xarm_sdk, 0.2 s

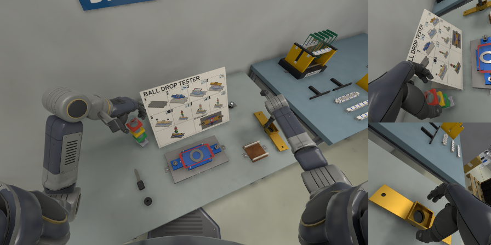R 542 -464 65, 0 0 -100, 28 -96 0, 75, tips 15 3 125, 24 92 126, 6 93 125, -10 40 65, -21 39 59. L 416 179 270, 1 0 -100, -83 55 -1, 59, tips 15 -9 124, 24 -83 125, 6 -83 125, -10 -40 66, -21 -39 59. Base. Head 0 56. Camera 104 -1 735, 56 0 -83, 0 -100 0
right.set_servo_cartesian([541.9, -464.0, 64.5, -180.0, 0.1, 16.3])
right.set_gripper_position(662)
right.move_thumb(15.3, 2.9, 124.7)
right.move_index(23.9, 91.8, 125.6)
right.move_middle(6.0, 93.5, 125.4)
right.move_ring(-10.1, 40.2, 65.3)
right.move_little(-21.2, 39.1, 58.5)
left.set_servo_cartesian([415.6, 178.8, 269.8, -179.7, 0.3, -123.4])
left.set_gripper_position(523)
left.move_thumb(15.3, -9.0, 124.4)
left.move_index(23.9, -83.4, 125.3)
left.move_middle(6.3, -82.7, 124.9)
left.move_ring(-9.9, -40.0, 66.1)
left.move_little(-21.4, -39.0, 59.5)
base.move(0.0, 0.0, 0.0)
head.move(0.0, 56.0)

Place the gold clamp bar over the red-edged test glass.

right.set_servo_cartesian([542.0, -464.4, 64.7, -180.0, 0.1, 16.2])
right.set_gripper_position(664)
right.move_thumb(15.2, 2.1, 125.0)
right.move_index(23.9, 92.8, 125.6)
right.move_middle(6.0, 92.5, 125.4)
right.move_ring(-10.1, 40.2, 65.4)
right.move_little(-20.7, 39.1, 59.6)
left.set_servo_cartesian([435.5, 232.5, 285.5, -180.1, 0.0, -127.4])
left.set_gripper_position(465)
left.move_thumb(15.3, -13.0, 124.4)
left.move_index(23.9, -79.7, 125.4)
left.move_middle(6.3, -79.7, 124.9)
left.move_ring(-9.9, -40.0, 65.3)
left.move_little(-20.7, -39.1, 58.9)
